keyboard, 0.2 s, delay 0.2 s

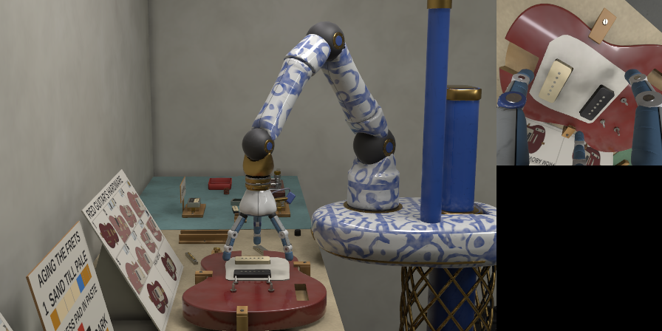R 18 502 1586, -1 100 0, 0 0 -100, 142, tips 0 -82 147, 71 41 146, -71 41 146. Base. Camera 600, 0 19 98, 100 1 0

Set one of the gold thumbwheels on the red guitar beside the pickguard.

> a12 f2 w31 e2 x21 thumb 0 5 0 index -5 -3 0 middle 5 -4 0
